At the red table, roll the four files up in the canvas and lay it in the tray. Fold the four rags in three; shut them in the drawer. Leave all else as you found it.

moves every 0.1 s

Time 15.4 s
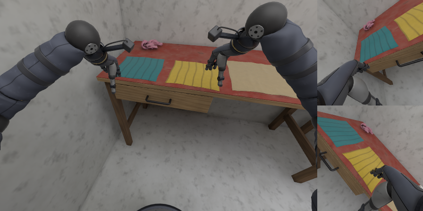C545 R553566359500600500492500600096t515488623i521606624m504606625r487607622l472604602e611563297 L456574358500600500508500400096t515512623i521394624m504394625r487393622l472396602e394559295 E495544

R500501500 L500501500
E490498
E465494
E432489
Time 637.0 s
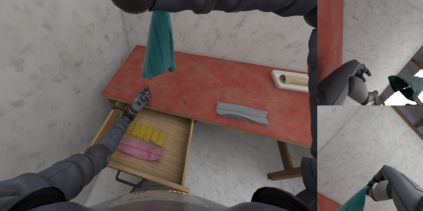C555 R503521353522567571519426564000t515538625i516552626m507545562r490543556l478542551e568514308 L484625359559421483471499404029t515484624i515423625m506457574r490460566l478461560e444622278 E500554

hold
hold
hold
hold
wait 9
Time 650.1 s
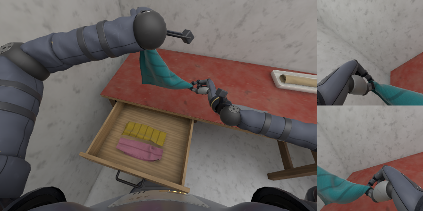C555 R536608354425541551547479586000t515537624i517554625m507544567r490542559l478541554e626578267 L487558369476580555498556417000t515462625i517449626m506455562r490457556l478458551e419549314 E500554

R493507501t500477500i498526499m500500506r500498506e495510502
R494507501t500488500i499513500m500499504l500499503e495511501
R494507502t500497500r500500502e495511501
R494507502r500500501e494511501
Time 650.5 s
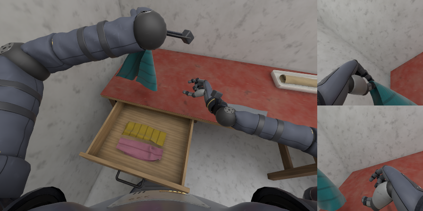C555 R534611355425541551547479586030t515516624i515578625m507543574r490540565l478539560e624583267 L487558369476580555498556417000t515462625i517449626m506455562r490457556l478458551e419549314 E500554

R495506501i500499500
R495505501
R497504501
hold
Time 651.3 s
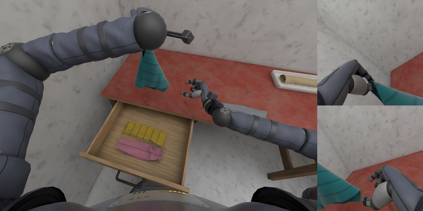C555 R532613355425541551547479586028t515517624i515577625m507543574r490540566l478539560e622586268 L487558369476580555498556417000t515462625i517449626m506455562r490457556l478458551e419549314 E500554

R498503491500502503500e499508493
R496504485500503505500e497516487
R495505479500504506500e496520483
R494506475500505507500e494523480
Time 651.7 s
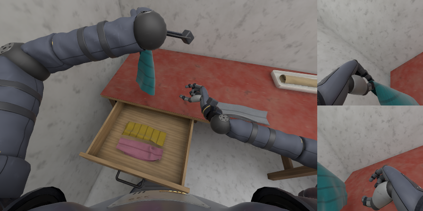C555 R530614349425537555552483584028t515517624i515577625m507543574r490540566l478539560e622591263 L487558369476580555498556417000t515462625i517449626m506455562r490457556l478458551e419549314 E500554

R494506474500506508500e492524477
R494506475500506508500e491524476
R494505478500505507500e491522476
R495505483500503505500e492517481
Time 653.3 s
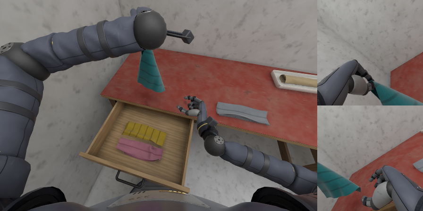C555 R527616336426526562562491578028t515517624i515577625m507543574r490540566l478539560e617605249 L487558369476580555498556417000t515462625i517449626m506455562r490457556l478458551e419549314 E500554

hold
hold
hold
hold
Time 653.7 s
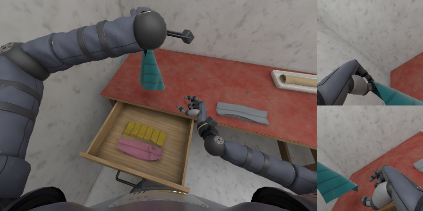C555 R527616336426526562562491578028t515517624i515577625m507543574r490540566l478539560e617605249 L487558369476580555498556417000t515462625i517449626m506455562r490457556l478458551e419549314 E500554

hold
hold
hold
hold
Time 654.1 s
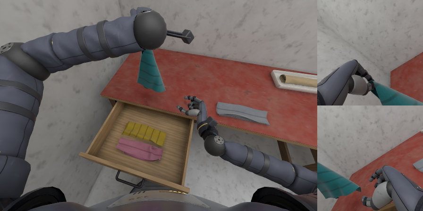C555 R527616336426526562562491578028t515517624i515577625m507543574r490540566l478539560e617605249 L487558369476580555498556417000t515462625i517449626m506455562r490457556l478458551e419549314 E500554

hold
hold
hold
hold
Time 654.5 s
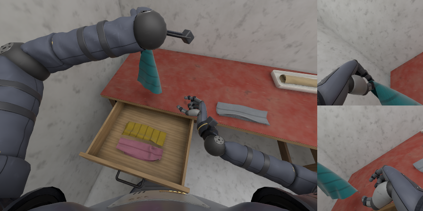C555 R527616336426526562562491578028t515517624i515577625m507543574r490540566l478539560e617605249 L487558369476580555498556417000t515462625i517449626m506455562r490457556l478458551e419549314 E500554

hold
hold
hold
hold
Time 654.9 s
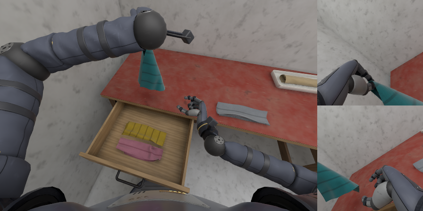C555 R527616336426526562562491578028t515517624i515577625m507543574r490540566l478539560e617605249 L487558369476580555498556417000t515462625i517449626m506455562r490457556l478458551e419549314 E500554

hold
hold
hold
hold
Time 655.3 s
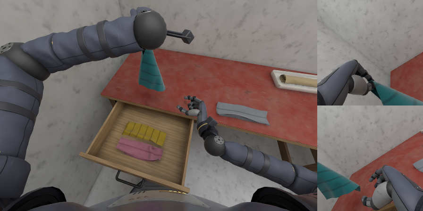C555 R527616336426526562562491578028t515517624i515577625m507543574r490540566l478539560e617605249 L487558369476580555498556417000t515462625i517449626m506455562r490457556l478458551e419549314 E500554

hold
Li506529485
hold
hold
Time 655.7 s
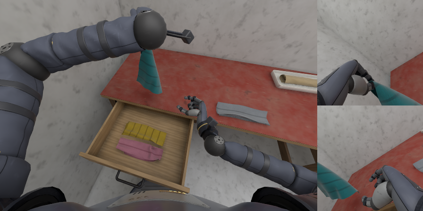C555 R527616336426526562562491578028t515517624i515577625m507543574r490540566l478539560e617605249 L487558369476580555498556417000t515462625i517449626m506455562r490457556l478458551e419549314 E500554

hold
hold
hold
hold
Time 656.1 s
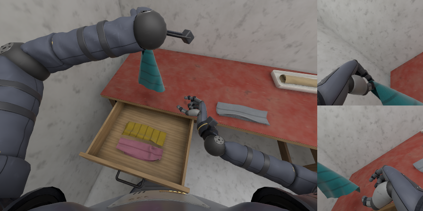C555 R527616336426526562562491578028t515517624i515577625m507543574r490540566l478539560e617605249 L487558369476580555498556417000t515462625i517449626m506455562r490457556l478458551e419549314 E500554

hold
hold
hold
hold
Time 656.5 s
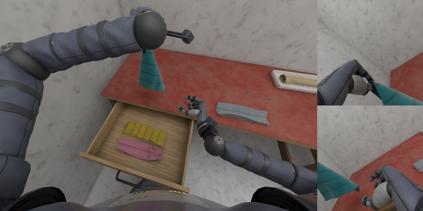C555 R527616336426526562562491578028t515517624i515577625m507543574r490540566l478539560e617605249 L487558369476580555498556417000t515462625i517449626m506455562r490457556l478458551e419549314 E500554

hold
hold
hold
hold
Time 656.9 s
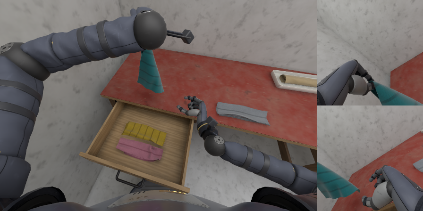C555 R527616336426526562562491578028t515517624i515577625m507543574r490540566l478539560e617605249 L487558369476580555498556417000t515462625i517449626m506455562r490457556l478458551e419549314 E500554

hold
hold
hold
hold
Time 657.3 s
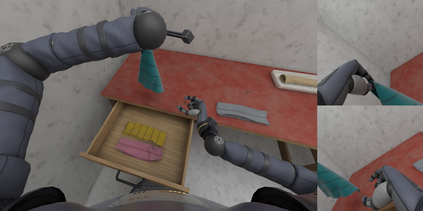C555 R527616336426526562562491578028t515517624i515577625m507543574r490540566l478539560e617605249 L487558369476580555498556417000t515462625i517449626m506455562r490457556l478458551e419549314 E500554

hold
hold
hold
hold
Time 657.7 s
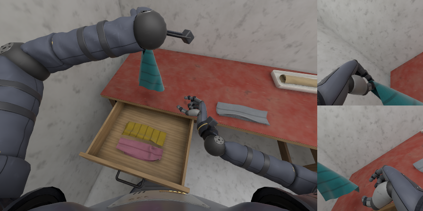C555 R527616336426526562562491578028t515517624i515577625m507543574r490540566l478539560e617605249 L487558369476580555498556417000t515462625i517449626m506455562r490457556l478458551e419549314 E500554

hold
hold
hold
hold
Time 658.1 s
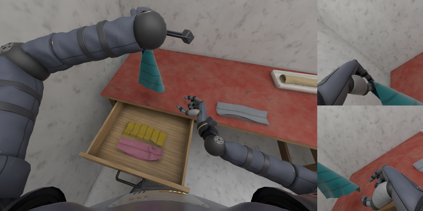C555 R527616336426526562562491578028t515517624i515577625m507543574r490540566l478539560e617605249 L487558369476580555498556417000t515462625i517449626m506455562r490457556l478458551e419549314 E500554

hold
hold
hold
hold
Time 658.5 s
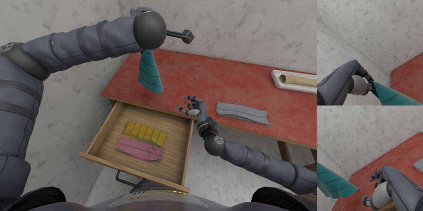C555 R527616336426526562562491578028t515517624i515577625m507543574r490540566l478539560e617605249 L487558369476580555498556417000t515462625i517449626m506455562r490457556l478458551e419549314 E500554

hold
hold
hold
hold
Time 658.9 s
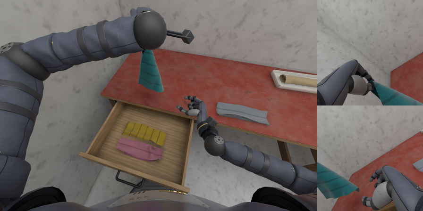C555 R527616336426526562562491578028t515517624i515577625m507543574r490540566l478539560e617605249 L487558369476580555498556417000t515462625i517449626m506455562r490457556l478458551e419549314 E500554

hold
hold
hold
hold
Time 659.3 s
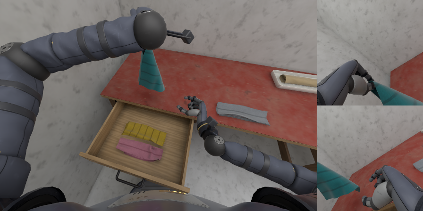C555 R527616336426526562562491578028t515517624i515577625m507543574r490540566l478539560e617605249 L487558369476580555498556417000t515462625i517449626m506455562r490457556l478458551e419549314 E500554

hold
hold
hold
hold
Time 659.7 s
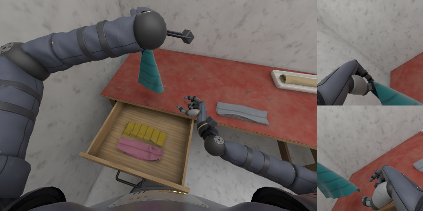C555 R527616336426526562562491578028t515517624i515577625m507543574r490540566l478539560e617605249 L487558369476580555498556417000t515462625i517449626m506455562r490457556l478458551e419549314 E500554

hold
hold
hold
hold
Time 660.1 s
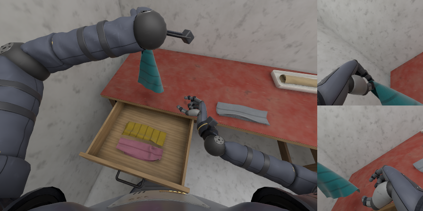C555 R527616336426526562562491578028t515517624i515577625m507543574r490540566l478539560e617605249 L487558369476580555498556417000t515462625i517449626m506455562r490457556l478458551e419549314 E500554

hold
hold
hold
hold
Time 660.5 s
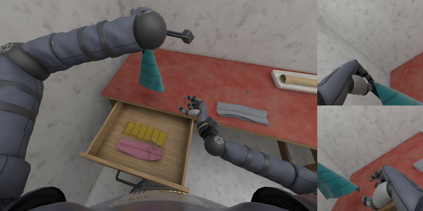C555 R527616336426526562562491578028t515517624i515577625m507543574r490540566l478539560e617605249 L487558369476580555498556417000t515462625i517449626m506455562r490457556l478458551e419549314 E500554

hold
hold
R499501499t500497500i500502500 L500501500500498500500
R498501498500501500500e496505495 L500501499500496499500
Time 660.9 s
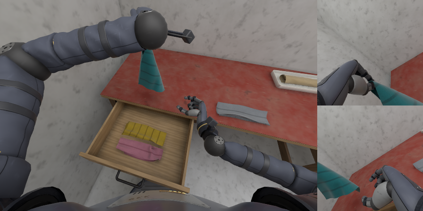C555 R527616336426526562562491578030t515516624i515578625m507543574r490540566l478539560e617605249 L487558369475580554499556417000t515462625i517449626m506455562r490457556l478458551e419549314 E500554

R497501497499502500500i500502500e493509493 L500502499499494498500
R497500496499503500500t500499500e492510493 L500503499498493498500
R497500495499503499500e493509496 L500503498497490497500
R496500495498503499500e493508498 L500502498497488497500
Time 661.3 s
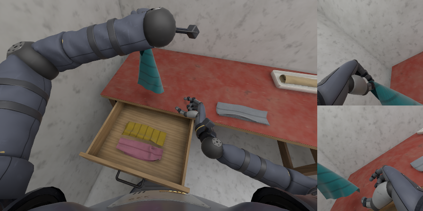C555 R526616334429527565565492575032t515514624i515579625m507543574r490540566l478539560e613608246 L487559368472583548513553416000t515462625i517449626m506455562r490457556l478458551e424549316 E500554

R495500495498503500500e492507499 L500502498497488497500e516495503
R495500494499504500500e491507499 L501503499497488497500e512478501
R495500494499504500500e491508499 L500503498497488496500e510463499
R495500494499504500500 L499502498497488496500e509460496
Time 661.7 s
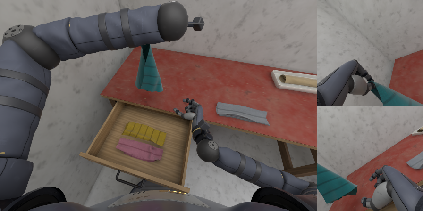C555 R524616332433529568570494571032t515514624i515579625m507543574r490540566l478539560e610612246 L487560367469587539530548418000t514461625i517449626m506455562r490457556l478458551e429541316 E500554

R495500494498503499500 L499502498497488497500e513467496
R496500494498503499500 L499502499497488497500e513471495
R496500495499504500500 L500502499496488496500e514475495
R495500494499504500500 L499502498496488496500e513479495
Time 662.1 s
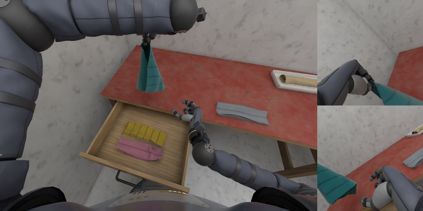C555 R522616329437531571574495568032t515514624i515579625m507543574r490540566l478539560e605616245 L486561366467590528548542423000t514461625i517449625m506455562r490457556l478458551e435527314 E500554

R495500494499503500500 L499502498497488496500e514483496
R495500495499503500500 L499502498497488496500e514486496
R495501495498504499500 L500503498497488497500e515488496
R494501495498504499500 L500503498498488497500e515488496
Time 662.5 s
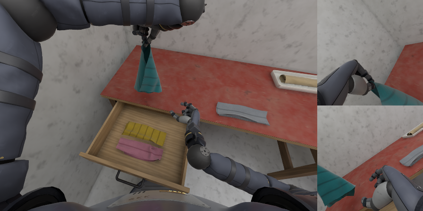C555 R520616327441533574577496564032t515514624i515579625m507543574r490540566l478539560e601619245 L486562365467593518563536431000t514461625i517449625m506455562r490457556l478458551e441521312 E500554

R494500495499503500500 L500503498498487496500e513489495
R494500495499503500500 L500503498498487496500e513491495
R493500496499504500500 L500503497499488496500e512492496
R493500496499504500500 L500503497499488496500e511493496
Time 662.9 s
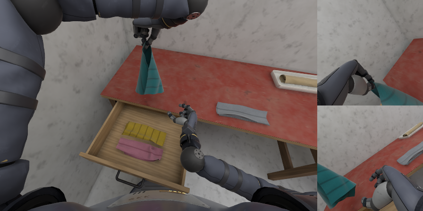C555 R517615325445534576580497559032t515514624i515579625m507543574r490540566l478539560e594623244 L486563364471595511577530444000t514461625i517449625m506455562r490457556l478458551e447517310 E500554

R492501496499504500500 L500504497499488496500e511494496
R492501497499504500500 L500504496500488496500e511494496
R492500497499503500500 L500503496501488496500e511495497
R492500497499503500500 L501503496501487496500e511496497
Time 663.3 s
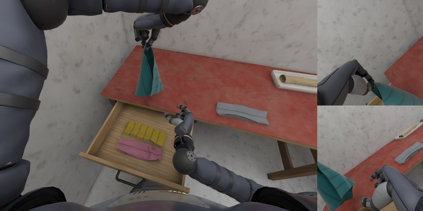C555 R514615324449536578583498555032t515514624i515579625m507543574r490540566l478539560e587627244 L486564362475597506588525460000t514461625i517449625m506455562r490457556l478458551e452514309 E500554

R492501497499504500500 L501504496501487496500e510496497
R491501498499504500500 L501504496501488496500e509497497
R491501498499503500500 L500503496501488496500e508497497
R491500498499503500500 L501503496501488496500e508498497
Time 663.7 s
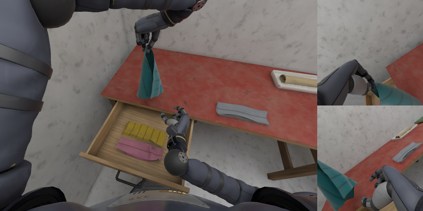C555 R511615323454537581586499550032t515514624i515579625m507543574r490540566l478539560e580629244 L487566360480598503596520478000t513461625i517449625m506455562r490457556l478458551e456513307 E500554

R491501497499504500500 L501504495501488496500e508498498
R492501497499504500500 L501504495501488496500e507499499
R492501497499503500500 L501504496501488496500e506499498
R491501498499503500500 L500504496501488496500e506499499
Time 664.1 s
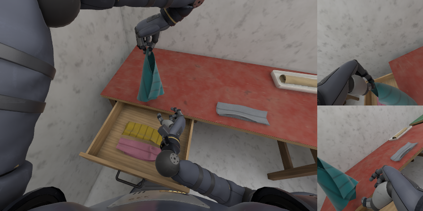C555 R507615322458538582589499546032t515514624i515579625m507543574r490540566l478539560e573631244 L488567358486599502599514496000t513461625i517449625m506455562r490457556l478458551e459512307 E500554

R491501498499504500500 L500503496501487496500e505499499
R492500497500504500500 L500503495500488497500e504500499
R493501497500503500500 L501503496500490497500e503500499
R494501498499502500500 L501503497501491497500e501500500
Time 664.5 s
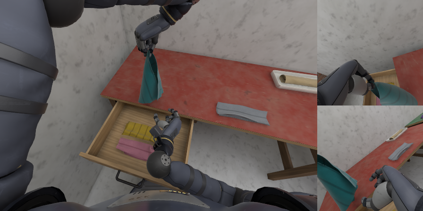C555 R504615321462539584591500541032t515514624i515579625m507543574r490540566l478539560e566632243 L488568357491600500599509514000t513461625i517450625m506455562r490457556l478458551e461512306 E500554

R495501499499502500500 L500503498501493498500
R497501499 L500503498500495499500
L500502499500498499500
hold
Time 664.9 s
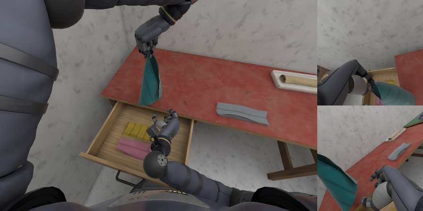C555 R503615321464539584592500540032t515514624i515579625m507543574r490540566l478539560e563633243 L488569356493600501598507519000t513461625i517450625m506455562r490457556l478458551e460512306 E500554

R500501500
hold
hold
hold
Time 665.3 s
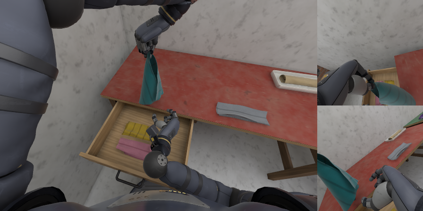C555 R503615321464539584592500540032t515514624i515579625m507543574r490540566l478539560e563633243 L488569356493600501598507519000t513461625i517450625m506455562r490457556l478458551e460512306 E500554

hold
hold
hold
hold
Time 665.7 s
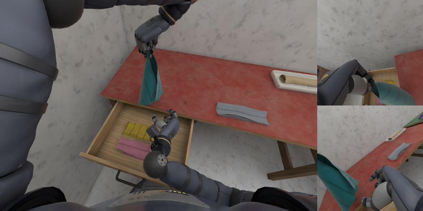C555 R503615321464539584592500540032t515514624i515579625m507543574r490540566l478539560e563633243 L488569356493600501598507519000t513461625i517450625m506455562r490457556l478458551e460512306 E500554

hold
hold
hold
hold
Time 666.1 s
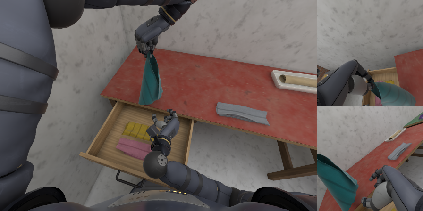C555 R503615321464539584592500540032t515514624i515579625m507543574r490540566l478539560e563633243 L488569356493600501598507519000t513461625i517450625m506455562r490457556l478458551e460512306 E500554

hold
hold
hold
hold
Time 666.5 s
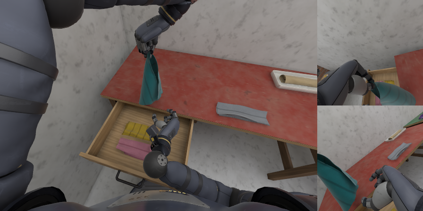C555 R503615321464539584592500540032t515514624i515579625m507543574r490540566l478539560e563633243 L488569356493600501598507519000t513461625i517450625m506455562r490457556l478458551e460512306 E500554

hold
hold
hold
hold
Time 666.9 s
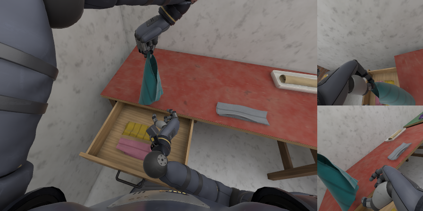C555 R503615321464539584592500540032t515514624i515579625m507543574r490540566l478539560e563633243 L488569356493600501598507519000t513461625i517450625m506455562r490457556l478458551e460512306 E500554

hold
hold
hold
hold
hold
